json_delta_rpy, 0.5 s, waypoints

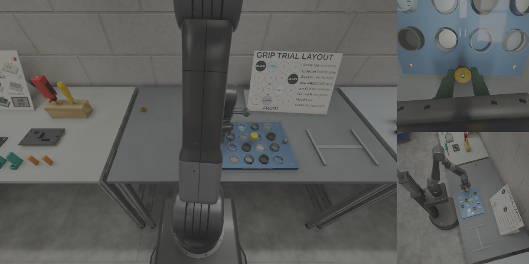R 415 -97 60, 0 0 -100, -99 -11 0, 29. Base. Head 0 49. Camera -90 0 670, 66 0 -75, 0 -100 0

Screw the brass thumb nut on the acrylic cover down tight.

{"arm": {"position": {"x": -0.2, "y": -0.1, "z": 0.3}, "rotation": {"roll": 0.0, "pitch": 0.0, "yaw": -67.5}, "grip": 0.00}, "base": {"forward": 0.0, "left": -0.1, "turn_left": 0.0}, "head": {"pan": -0.1, "tilt": 0.0}}
